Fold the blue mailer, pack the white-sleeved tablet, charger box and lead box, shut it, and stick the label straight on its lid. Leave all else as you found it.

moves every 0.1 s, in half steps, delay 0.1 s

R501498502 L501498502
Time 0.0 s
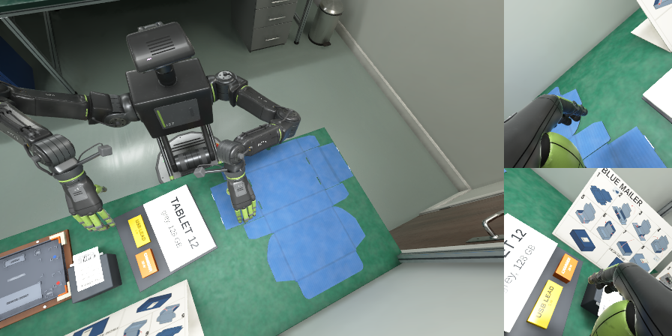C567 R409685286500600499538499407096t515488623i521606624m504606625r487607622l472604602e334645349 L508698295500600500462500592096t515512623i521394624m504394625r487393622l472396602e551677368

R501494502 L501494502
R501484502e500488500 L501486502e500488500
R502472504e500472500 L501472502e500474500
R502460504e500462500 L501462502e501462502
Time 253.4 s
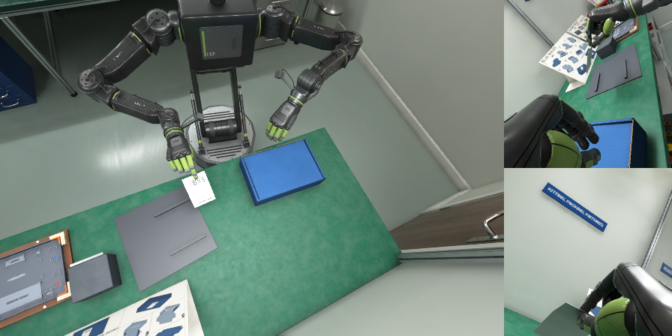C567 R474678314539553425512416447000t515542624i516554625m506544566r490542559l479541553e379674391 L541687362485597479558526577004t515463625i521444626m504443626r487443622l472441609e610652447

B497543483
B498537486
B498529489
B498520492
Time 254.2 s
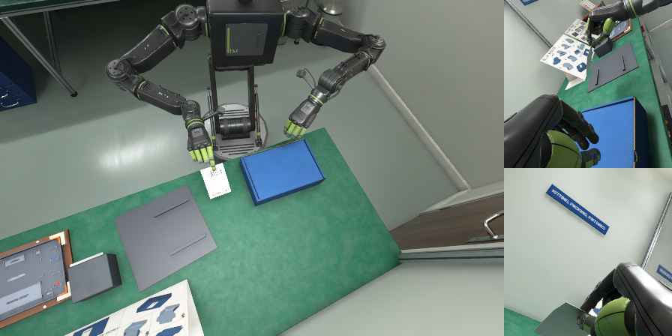C567 R486678321535553422508416446000t515542624i516554625m506544566r490542559l479541553e398674406 L556687365484597480562526574004t515463625i521444626m504443626r487443622l472441609e632652445

hold
hold
hold
hold
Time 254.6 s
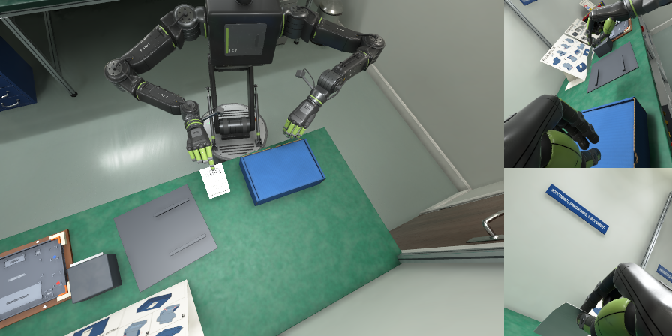C567 R486678321535553423508416446000t515542624i516554625m506544566r490542559l479541553e398674406 L556687365484597480562526574004t515463625i521444626m504443626r487443622l472441609e632652446

hold
R536502518 L510506484
R573506533 L519514466500502500500
R589508538e560522458 L524518459
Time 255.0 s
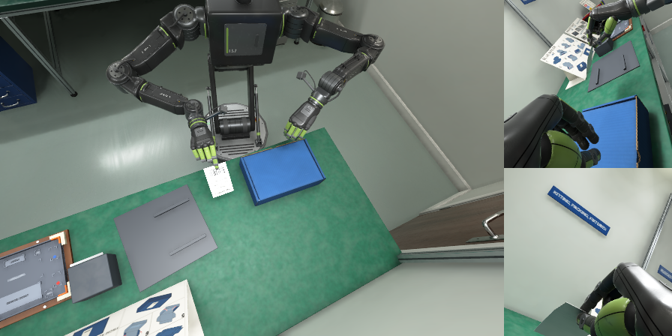C567 R491679323535553423508416446000t515542624i516554625m506544566r490542559l479541553e400675404 L557688363484597480562526574004t515463625i521444626m504443626r487443622l472441609e632653445

R589506538e564520458 L524516459500502500500
R587506539500502500500e569522460 L523516461
R585506540e576524464 L521516462498502501500
R583506539e579524469 L520514461498502501500
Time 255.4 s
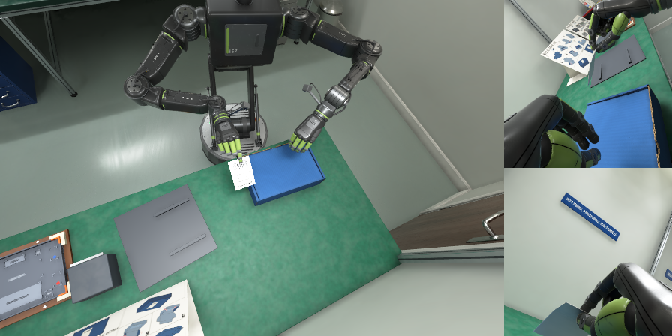C567 R511681331534553422508416446000t515542624i516554625m506544566r490542559l479541553e414680395 L562692353483597481564526573004t515463625i521444626m504443626r487443622l472441609e630655441

R584508538e581524474 L520514461
R583508536e586522479 L522516460499502498500
R584506538498502501500e588520482 L522516460
R584506538e590518488 L520518461500502500500
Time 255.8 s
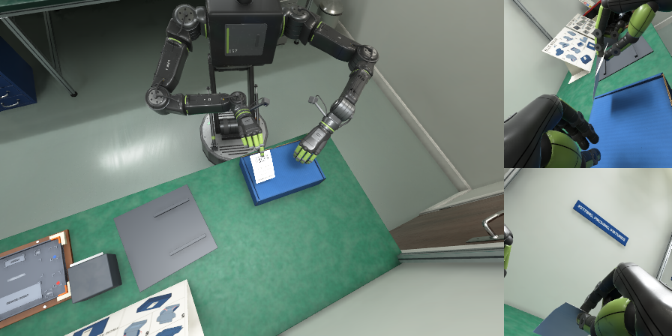C567 R530683339534553422508416446000t515542624i516554625m506544566r490542559l479541553e432686389 L568696344483597481565526572004t515463625i521444626m504443626r487443622l472441609e627658436

R581508535e587516494 L520516461
R568522524e572516501 L520516461500502500500
R553532511e555518506 L519514463
R527520504 L510508479
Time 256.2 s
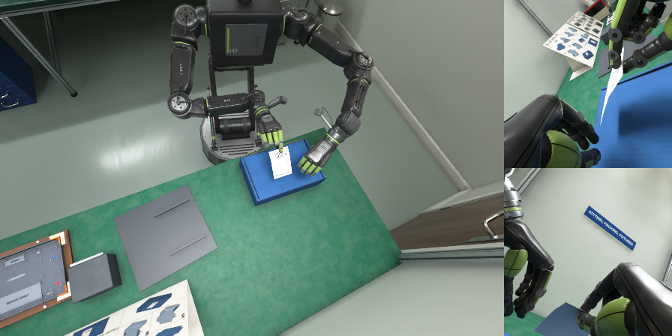C567 R547687345533553422508416446000t515542624i516554625m506544566r490542559l479541553e451689388 L573700335482597481566526571004t515463625i521444626m504443626r487443622l472441609e623662431

R506506504
L496494502497502499500
hold
L498498501500500500500
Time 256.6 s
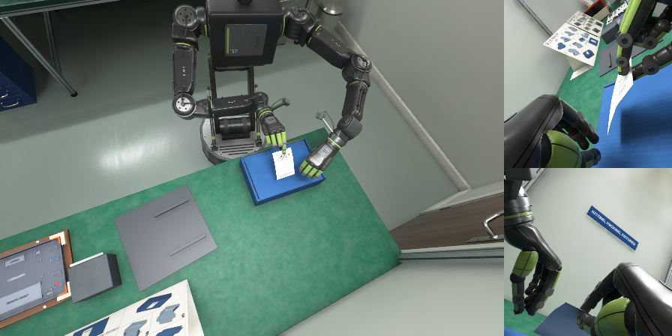C567 R549689345533553422508416446000t515542624i516554625m506544566r490542559l479541553e454691389 L574701333482596481567526570004t515463625i521444626m504443626r487443622l472441609e622663429

hold
hold
hold
R496496500
hold
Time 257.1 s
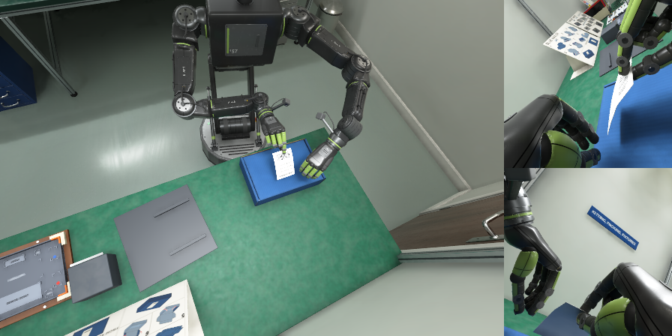C567 R549689345533553422508416446000t515542624i516554625m506544566r490542559l479541553e454691389 L574701333482597481566526570004t515463625i521444626m504443626r487443622l472441609e621663429

R496498502
hold
hold
R504520482499502503500
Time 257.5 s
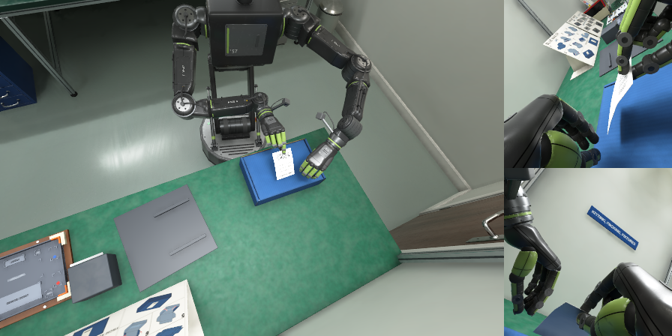C567 R549689345533553422508416446000t515542624i516554625m506544566r490542559l479541553e454691389 L574701333482597481566526570004t515463625i521444626m504443626r487443622l472441609e622663429

R511540465498502505500
R508540480
R499532503498500501500e503510505
R493530513
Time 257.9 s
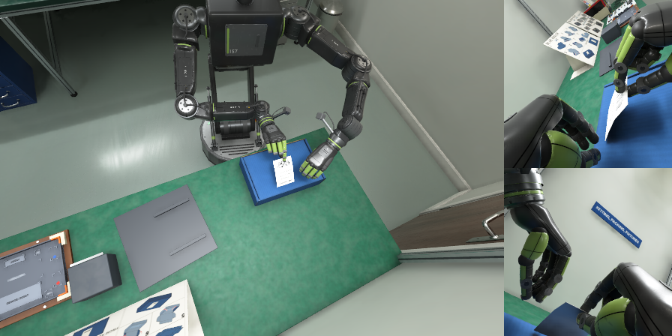C567 R551697340531553421509416447000t515542624i516554625m506544566r490542559l479541553e456693390 L574701333482597481566526570004t515463625i521444626m504443626r487443622l472441609e622663429

R491528513
R492526515
R493526517
R492524515
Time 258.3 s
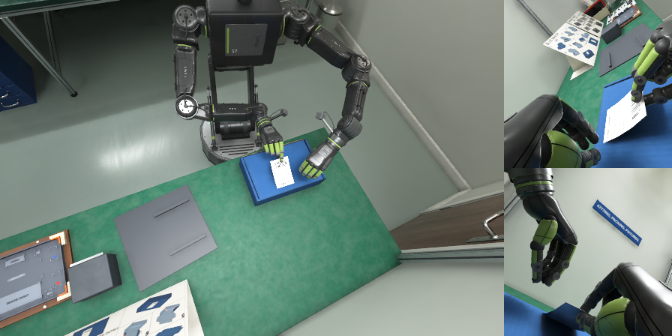C567 R549703343531553421510416447000t515542624i516554625m506544566r490542559l479541553e455696392 L574701333482597481566526570004t515463625i521444626m504443626r487443622l472441609e622663429

R494524514
R494520514e500506504
R495518512
R495510507
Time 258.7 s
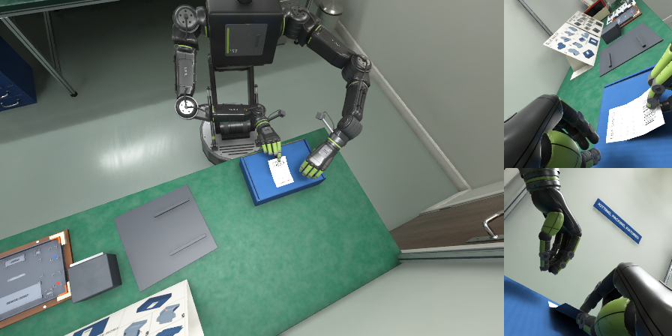C567 R548709346531553421509415447000t515541624i516554625m506544566r490542559l479541553e454699393 L574701333482597481566526570004t515463625i521444626m504443626r487443622l472441609e622663429

hold
hold
hold
L462508488
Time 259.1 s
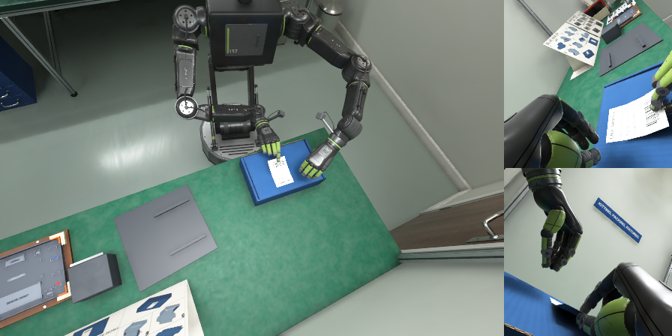C567 R548710346531553421509416447000t516541624i516554625m506544566r490542559l479541553e454700394 L574701333482597481566526570004t515463625i521444626m504443626r487443622l472441609e622663429

L427520472
L413526466
L421526468e451508457
L448526482e465508471
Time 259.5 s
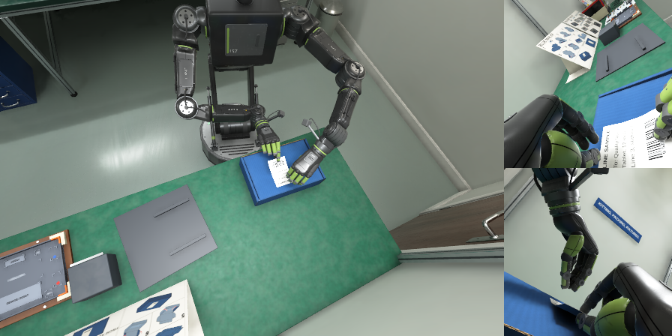C567 R548710346531553421509416447000t516541624i516554625m506544566r490542559l479541553e454700394 L559706326482597481566526570004t515463625i521444626m504443626r487443622l472441609e615665422

L477522494e483512488
L494524501e493512495
L498522501
L498512501
